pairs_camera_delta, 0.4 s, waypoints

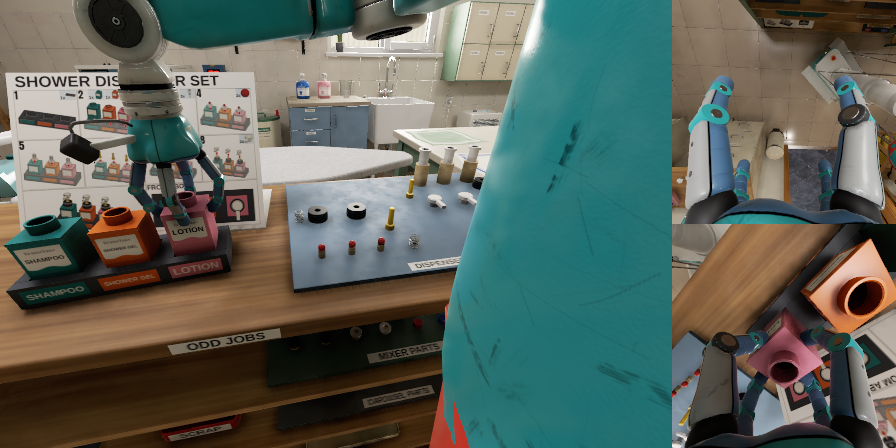R -217 -24 388, 0 85 52, -29 -50 82, 50, tips 0 -31 123, 32 0 122, 0 32 123, -32 0 123. L -456 35 -144, 0 86 51, 53 -44 73, 126, tips 0 73 123, 73 0 123, 0 -73 123, -73 0 123. Base. Head -58 31. Camera 279, 0 -86 -52

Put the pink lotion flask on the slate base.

R: position x=+0 y=+9 z=+5 rotation rx=+0.5 ry=-0.3 rz=+0.7 grip=-14 thumb thumb_x=+0 thumb_y=+17 thumb_z=-6 index index_x=-24 index_y=+0 index_z=-9 middle middle_x=+0 middle_y=-25 middle_z=-9 ring ring_x=+25 ring_y=+0 ring_z=-9 | L: position x=+0 y=+1 z=+0 | base forward=+0 left=+0 turn_left=+0.0 | head pan=+0.4 tilt=+0.0
